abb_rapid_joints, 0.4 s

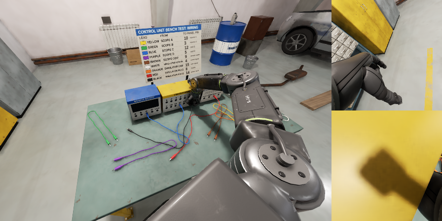R joints 86 61 -120 55 106 -59 101, 520 -529 34, 24 52 -82, -25 -78 -57, 2, tips 13 29 90, 16 49 93, 5 38 53, -8 36 47, -18 35 43. L joints 101 110 -104 125 58 -62 53, 379 490 187, 3 -5 -100, -86 -50 0, 49, tips 13 3 105, 13 -81 105, 5 -37 62, -8 -33 56, -18 -33 50. Torso joints 732. Base. Head -35 46. Camera 118 -47 604, 57 -40 -72, -57 -82 0
T_ROB_R: MoveAbsJ [85.8,61.2,-120.3,55.2,106.4,-58.5,101.1], vmax, fine, tool0;
T_ROB_R: g_MoveTo 2.0;
T_ROB_R: Set_thumb [13.0,28.8,89.8];
T_ROB_R: Set_index [15.9,49.2,92.7];
T_ROB_R: Set_middle [5.4,37.7,52.6];
T_ROB_R: Set_ring [-8.1,36.2,46.5];
T_ROB_R: Set_little [-18.3,34.8,42.7];
T_ROB_L: MoveAbsJ [101.2,110.2,-104.2,124.7,57.9,-62.0,53.4], vmax, fine, tool0;
T_ROB_L: g_MoveTo 49.3;
T_ROB_L: Set_thumb [12.8,2.8,104.6];
T_ROB_L: Set_index [12.8,-81.5,105.4];
T_ROB_L: Set_middle [4.7,-36.7,62.2];
T_ROB_L: Set_ring [-8.4,-33.3,55.5];
T_ROB_L: Set_little [-17.9,-32.7,49.8];
Set_torso [732.4];
Set_base [0.0,0.0,0.0];
Set_head [-35.1,46.0];

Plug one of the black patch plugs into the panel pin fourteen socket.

T_ROB_R: MoveAbsJ [89.2,66.1,-119.6,59.6,104.5,-61.2,95.2], vmax, fine, tool0;
T_ROB_R: g_MoveTo 12.0;
T_ROB_R: Set_thumb [13.0,21.4,90.3];
T_ROB_R: Set_index [13.9,57.9,91.6];
T_ROB_R: Set_middle [5.4,37.2,55.6];
T_ROB_R: Set_ring [-8.2,35.4,47.1];
T_ROB_R: Set_little [-17.9,33.8,44.3];
T_ROB_L: MoveAbsJ [101.2,110.4,-104.2,124.9,58.0,-62.0,53.3], vmax, fine, tool0;
T_ROB_L: g_MoveTo 49.1;
T_ROB_L: Set_thumb [12.7,2.8,104.6];
T_ROB_L: Set_middle [4.4,-36.3,62.6];
T_ROB_L: Set_ring [-8.4,-33.4,55.7];
T_ROB_L: Set_little [-17.4,-32.7,49.8];
